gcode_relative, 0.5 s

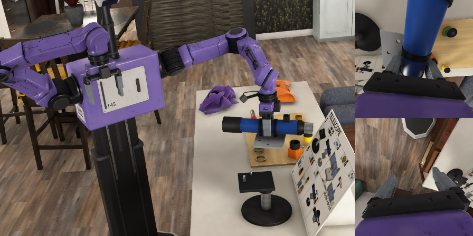R 334 -132 452, 0 0 -100, 0 100 0, 94. L 485 423 198, -1 0 -100, -70 71 1, 57. Base. Camera 1837 -563 1064, -82 37 -43, 46 88 -12

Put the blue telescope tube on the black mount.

T2 G91 G1 X80.8 Y-68.6 Z13.7 A-0.1 B-0.1 C-33.1 S47.1
